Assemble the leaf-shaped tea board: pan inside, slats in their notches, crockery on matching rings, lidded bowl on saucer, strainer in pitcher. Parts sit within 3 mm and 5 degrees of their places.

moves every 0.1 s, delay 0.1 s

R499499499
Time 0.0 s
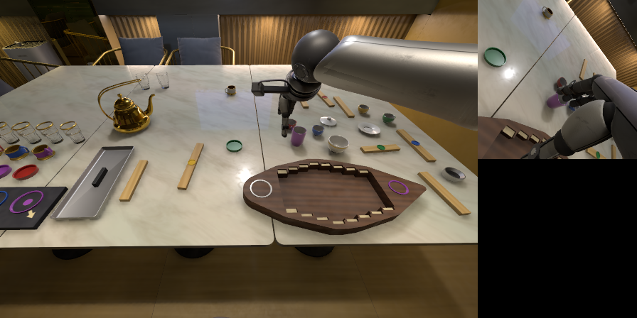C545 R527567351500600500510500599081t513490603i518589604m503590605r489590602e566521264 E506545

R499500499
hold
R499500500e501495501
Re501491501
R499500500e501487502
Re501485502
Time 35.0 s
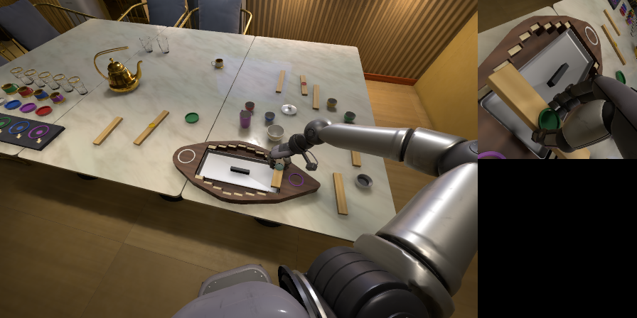C555 R534642342512599497404513526028t514517606i518558606m503557606r492534555e590561289 E485555

hold
hold
hold
hold
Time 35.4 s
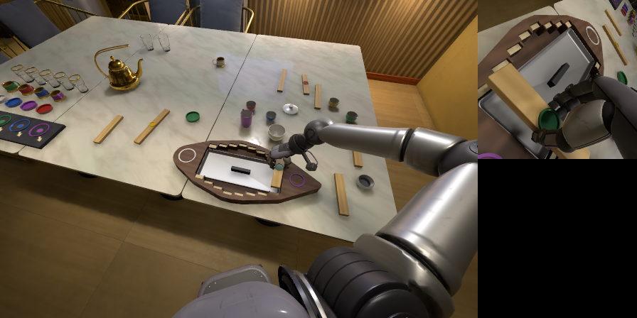C555 R534643341513599496404513526028t514517606i518558606m503557606r492534555e591561286 E485555

hold
hold
R499507500499499499500
R500514499498498498500
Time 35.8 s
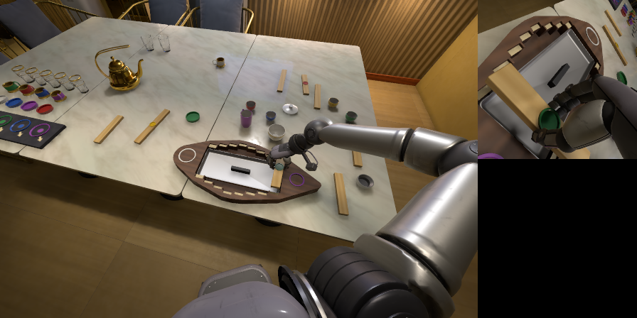C555 R534643341512599496404513526028t514517606i518558606m503557606r492534555e591561287 E485555

R500521500498498498500
R500523500498498498500
R499521500
R500517500
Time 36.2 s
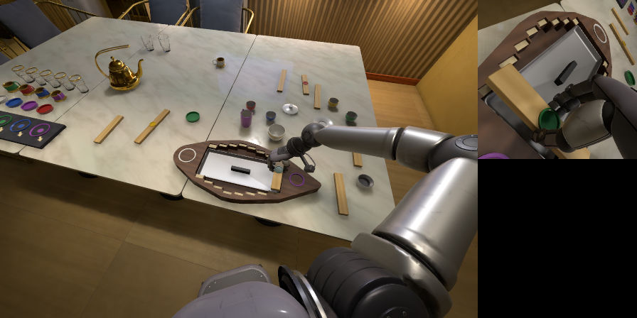C555 R535649341514599494404515524028t514517606i518558606m503557606r492534555e588562290 E485555

R499511499
hold
hold
hold
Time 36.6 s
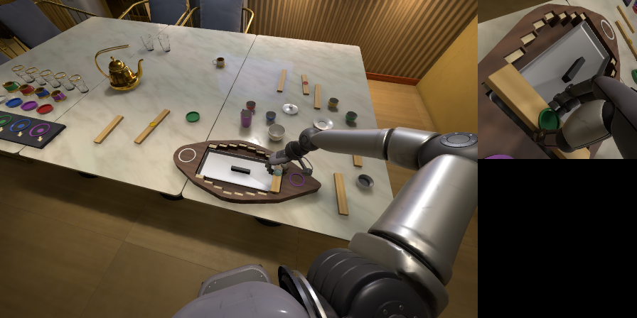C555 R535653341515599494404516523028t514517606i518558606m503557606r492534555e587563293 E485555

hold
R500500500
R500502500500499499500
R499504500
R498506499
R498505499
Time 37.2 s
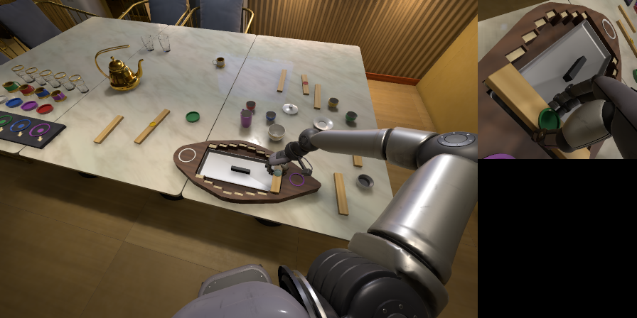C555 R535654341515599494404516522028t514517606i518558606m503557606r492534555e586563293 E485555

R499503499
hold
hold
hold
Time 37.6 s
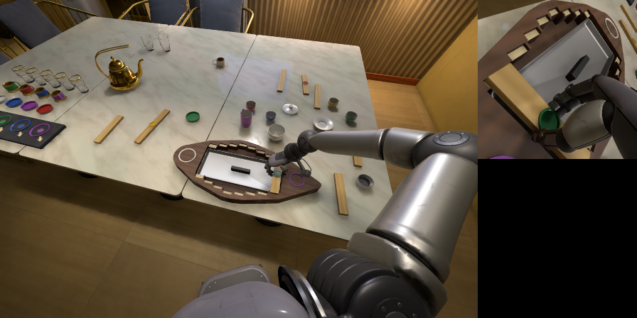C555 R535656341516599494404517522028t514517606i518558606m503557606r492534555e586564294 E485555

Rt498494500i500505500m500504500
Rt498491499i500504500m500503499
Rt498490499i499504500m500503499
Rt499495499i500505500m500504500
Rt500504500i500503500m500505501
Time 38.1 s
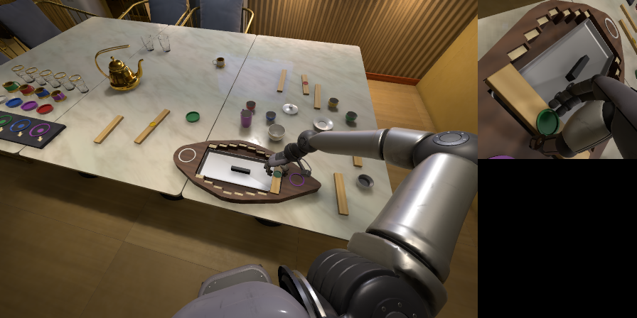C555 R535656341516599494404517522039t512509605i517562606m503560605r492534555e586564294 E485555

Rt500508500
Rt500508500m500502500
hold
hold
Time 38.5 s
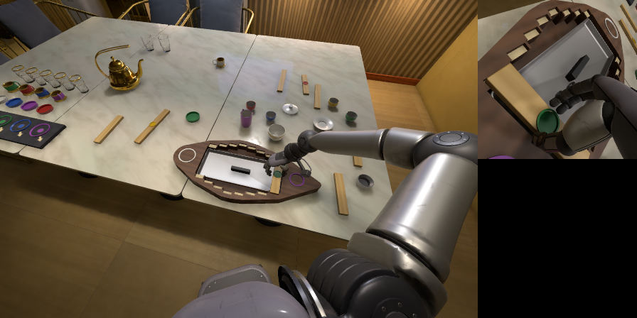C555 R535656341516599494404517522037t512515605i517564606m503565605r492534555e586564294 E485555

R498495500t501504499
R497489500t501506499
R497479500t501507499
R498471503500502500500t501507499
R499467516501510502500t501503500
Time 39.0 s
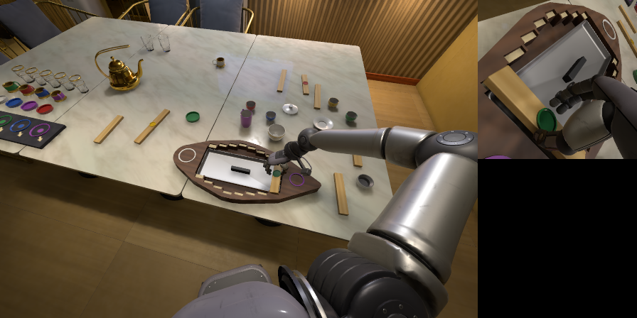C555 R534653341516599494404517522033t513519604i517564606m503565605r492534555e586562293 E485555

R500468531503518504500t499498500
R500474545504526505500t499496501
R499479553505530506500t499496501
R499484556505532506500
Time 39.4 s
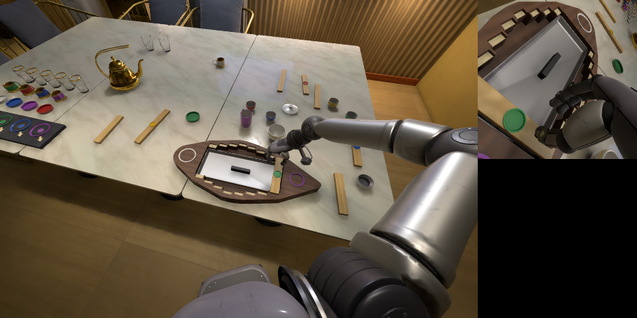C555 R534643349512599494408513537031t513521604i517564606m503565605r492534555e586559292 E485555

R499486555506531506500e482494516
R499488548505528506500t500499500
R499489540505524505500
R499492529503517503500
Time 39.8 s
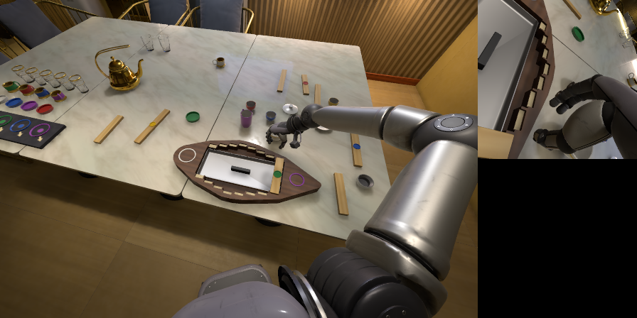C555 R534639366503600497425505566034t513518605i517564606m503565605r492534555e581557297 E485555

R499494519503511502500
R499496511502506501500
hold
hold
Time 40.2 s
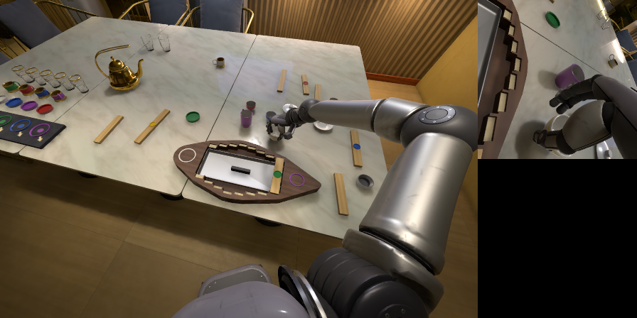C555 R534637374500600499436500577034t512518605i517564606m503565605r492534555e577555300 E485555

hold
hold
B502501502
B507504507
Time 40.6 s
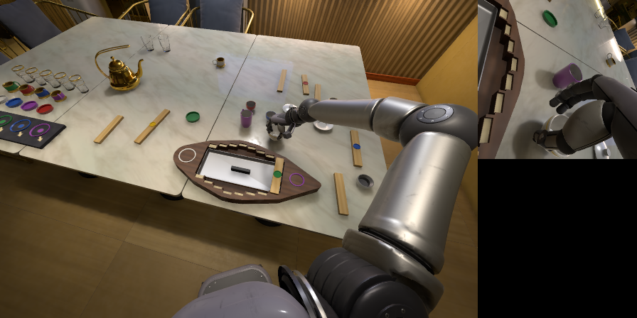C555 R534637375500600500437500578034t512517605i517564606m503565605r492534555e576555300 E485555

B515510514
B523515522
B531520529
B537525536
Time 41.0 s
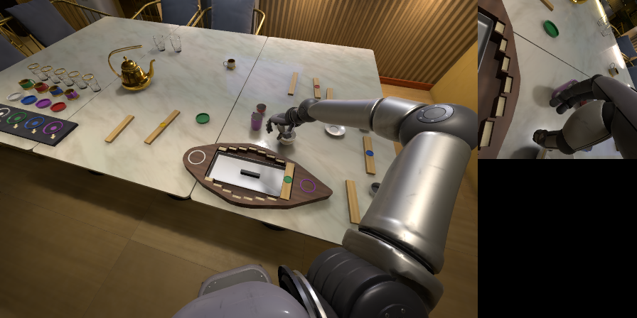C555 R533636375500600500437500578034t512517605i517564606m503565605r492534555e578555298 E485555

B543529542
B547532547
B551535550
B554538553
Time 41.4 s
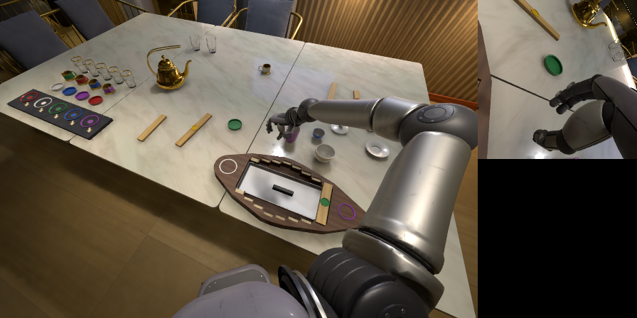C555 R533637375500600500437500578034t512517605i517564606m503565605r492534555e580555296 E485555

B556539556
B556539557
B556539556
R500499498 B555539555
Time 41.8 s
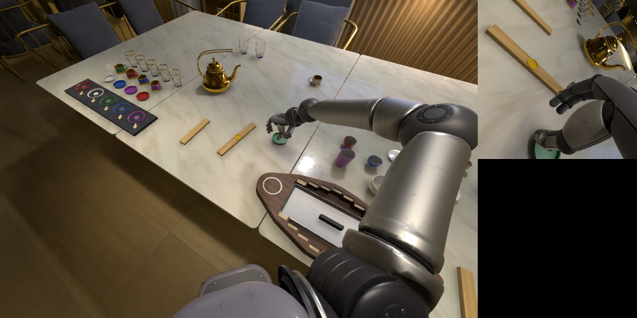C555 R533637375500600500437500578034t512517605i517564606m503565605r492534555e581555295 E485555

B553537553
B549534549
B545531544
B540527539
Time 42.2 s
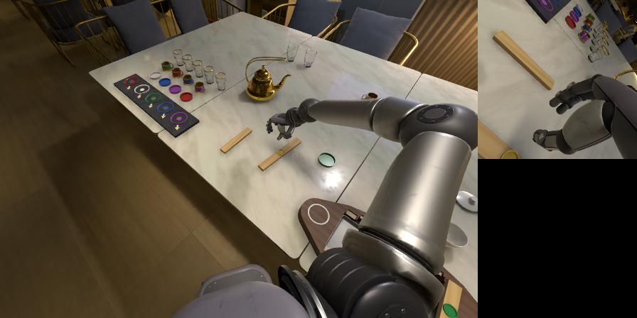C555 R534637374500600500437500578034t512517605i517564606m503565605r492534555e580555296 E485555

B534522534
B527517527
B519513519
B512508511
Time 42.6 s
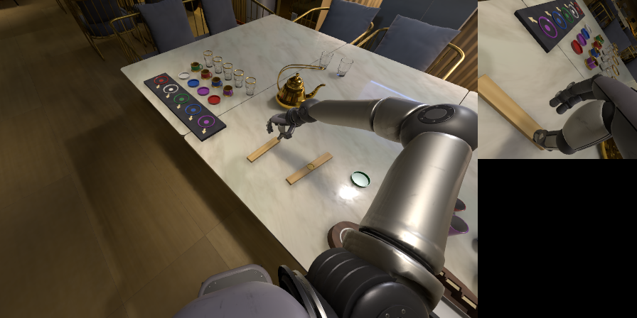C555 R534637374500600500437500578034t512517605i517564606m503565605r492534555e579555298 E485555

B505503505
hold
hold
hold
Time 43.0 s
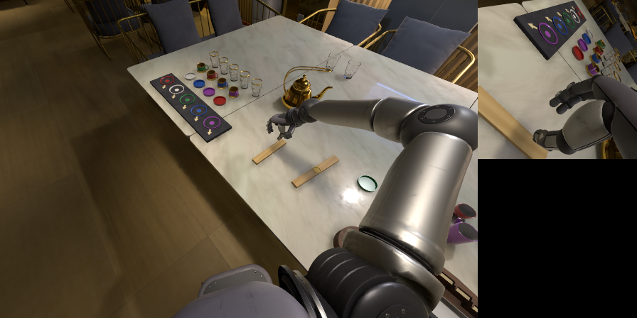C555 R534637375500600500437500578034t512517605i517564606m503565605r492534555e577555300 E485555

hold
hold
hold
R499501499t500498500i501500500m501499500
R498511501t500492500i503505500m502505500
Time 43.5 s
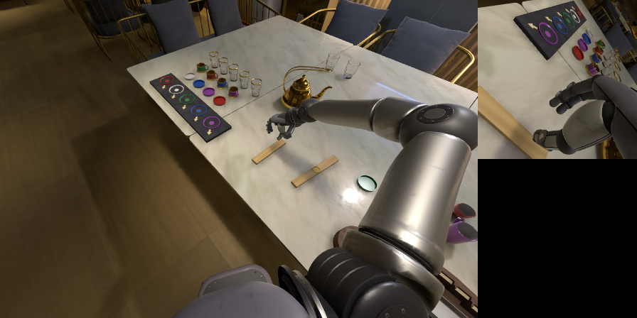C555 R534637375500600500437500578034t512517605i517564606m503565605r492534555e577555300 E485555

R497523504m502505500
R496539506500499500500
R495550506m501502500
R496550504
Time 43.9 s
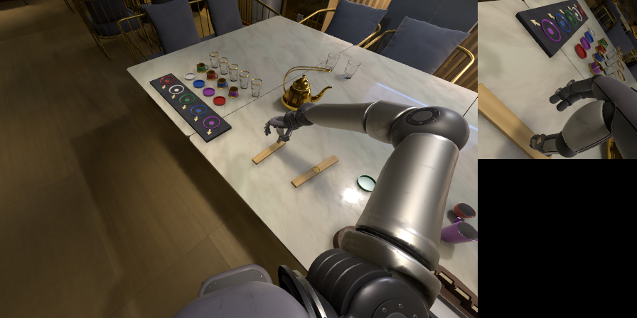C555 R533643376500600500437500578046t512511605i520569606m505569605r492534555e575559302 E485555

R498542501
R499526500
hold
R499504499
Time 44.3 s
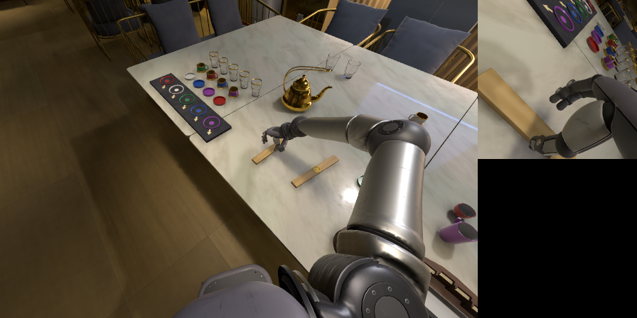C555 R532657377500600499436500577047t512510605i520569606m505569605r492534555e572569305 E485555

hold
hold
hold
R499506499
R499513500
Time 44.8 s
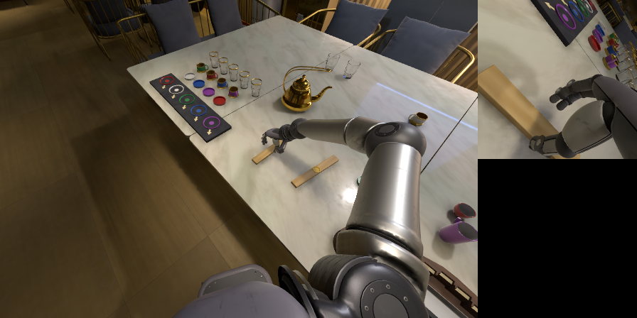C555 R532658377500600500436500577047t512510605i520569606m505569605r492534555e572570306 E485555

R499517500
R500517499
R500512499
hold
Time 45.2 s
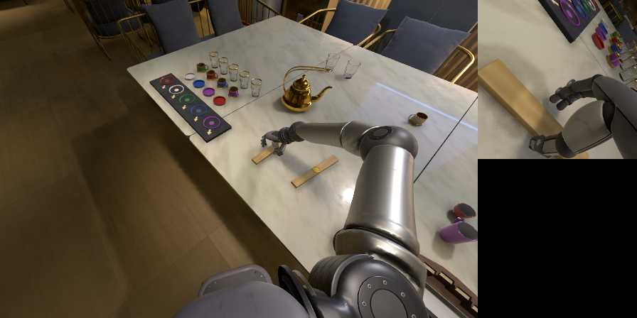C555 R532663377500600500436500577047t512510605i520569606m505569605r492534555e571574306 E485555

hold
hold
hold
Rt501506500i497494500m498495500
Rt502511500i498494500
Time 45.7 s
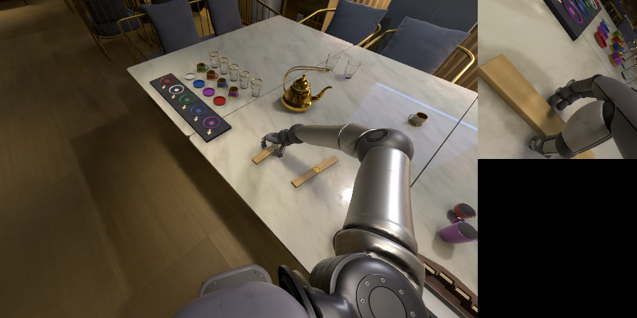C555 R532665377500600500436500577047t512510605i520569606m505569605r492534555e571575307 E485555

Ri498494500
Ri499494500m499495501
Ri500494499m500495500
Rt500502500i500494500m500495500
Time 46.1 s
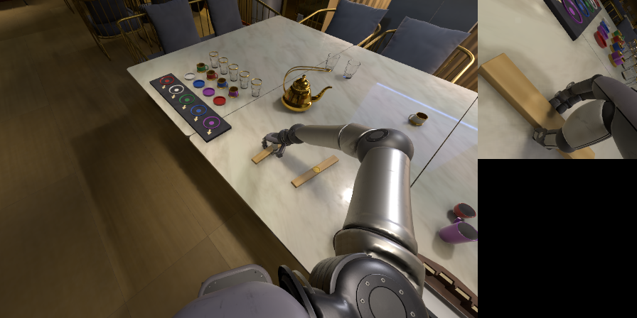C555 R532665377500600500436500577032t514519605i518563606m503564605r492534555e571575307 E485555

Rt500504499i500493499m500495499
Rt500504499m500495499
Ri499493498m500494499
Rt499505499i499493498m500494499
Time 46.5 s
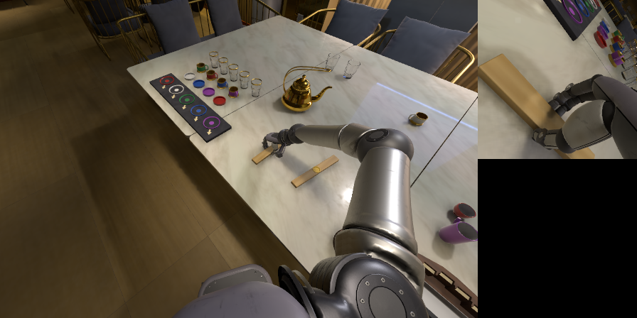C555 R532665377500600500436500577029t514518605i518559606m503559605r492534555e571575306 E485555

Rt499507499m500494499
Rt499510499
hold
hold
R499492499
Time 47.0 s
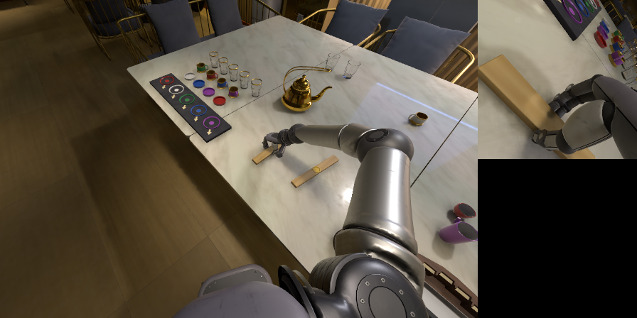C555 R532665377500600500436500577028t513517605i517557605m503557606r492534555e571575307 E485555

R499484499
R499470499
R499459497501499499500
R500448490500495499500
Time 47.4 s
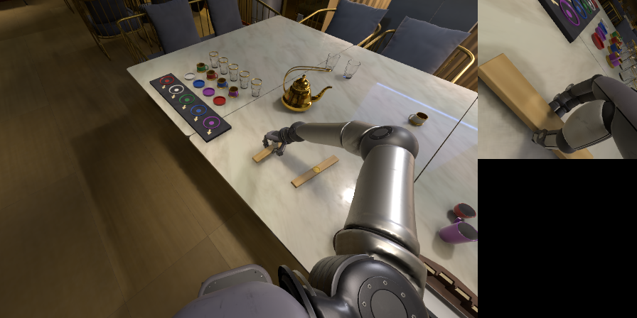C555 R532661377500600500436500577028t513517605i517557605m503557606r492534555e571572306 E485555

R502443480499489498500
R504451466498481496500
R505464454497474495500e532486471
R505475446496469494500e533495469
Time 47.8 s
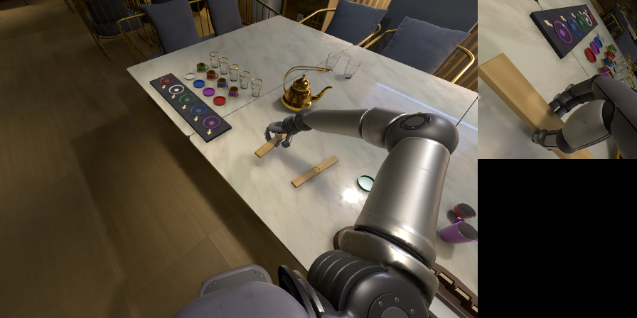C555 R533645372502600500429501571028t513517605i517557605m503557606r492534555e577561301 E485555

R505482444496468494500e530501471
R504485449496470494500e525503474
R504488455497474495500e520504478
R503491466497480496500
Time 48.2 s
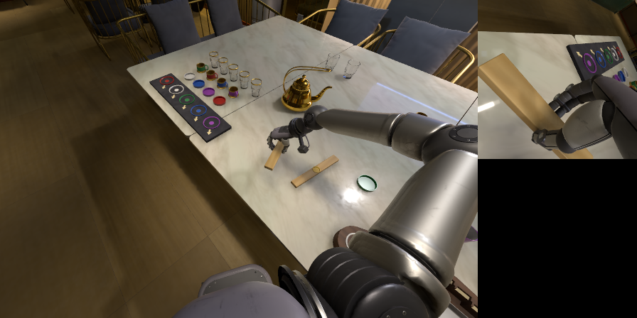C555 R535638356509600498411509544028t513517605i517557605m503557606r492534555e586559292 E485555

R502494476498486497500
hold
R500498493499496499500
hold
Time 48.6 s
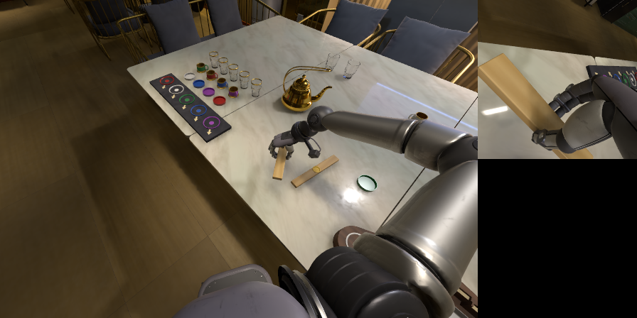C555 R536636347513599497405513527028t513517605i517557605m503557606r492534555e590560288 E485555

hold
hold
B499500500
B495498496
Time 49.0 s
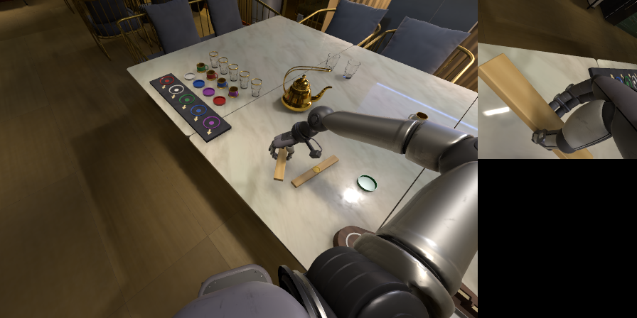C555 R536636347513599497404513526028t513517605i517557605m503557606r492534555e590560287 E485555

B488494488
R500499498 B479489478
B470485470
B461481463
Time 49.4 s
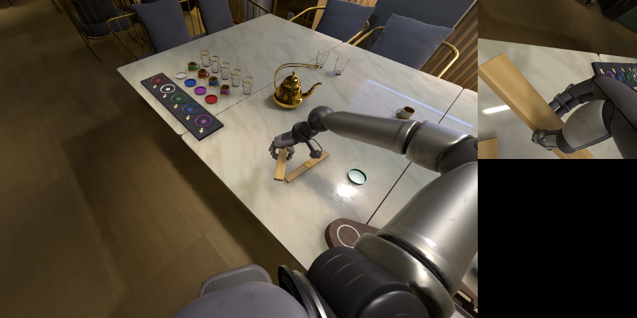C555 R537636346513599497404514526028t513517605i517557605m503557606r492534555e589560289 E485555

B454478456
B449476451
B445474446
B441473442
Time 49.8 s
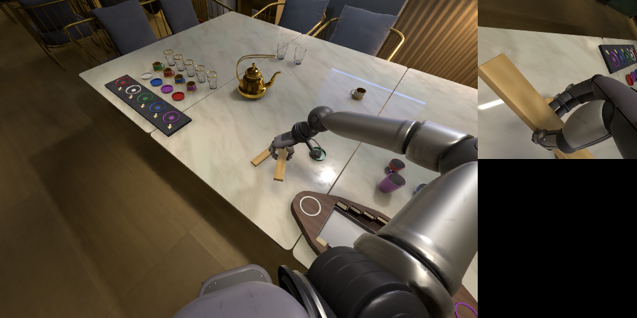C555 R536636346513599497404513526028t513517605i517557605m503557606r492534555e587560291 E485555

B438472440
B438472440
B439473441
B441474443
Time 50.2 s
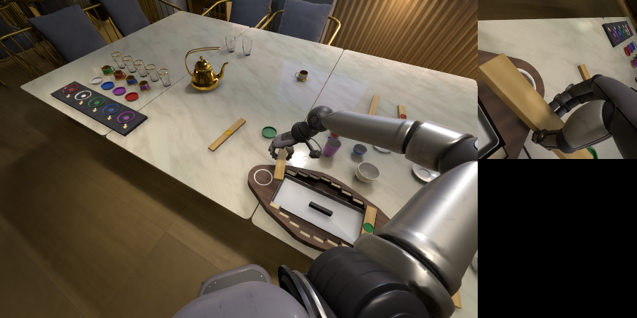C555 R536636347513599497404513526028t513517605i517557605m503557606r492534555e586560292 E485555

B444474446
B449476450
B455479456
B463482463
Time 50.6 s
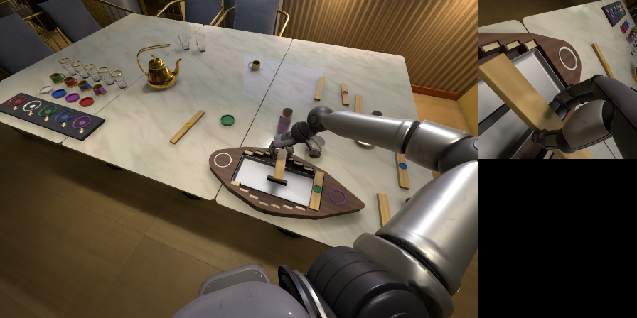C555 R535636347513599497404513526028t513517605i517557605m503557606r492534555e586560292 E485555

B470486471
B479490479
B487494487
hold
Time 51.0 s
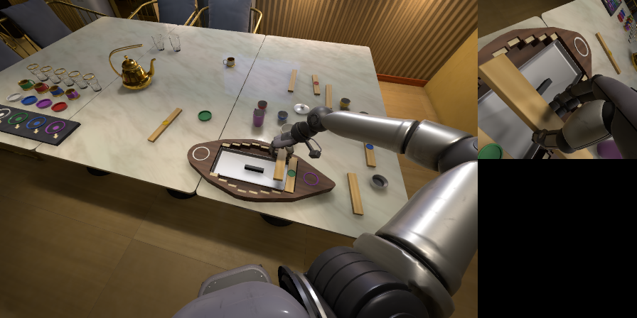C555 R535635347513599497404513526028t513517605i517557605m503557606r492534555e589560290 E485555

hold
hold
hold
hold
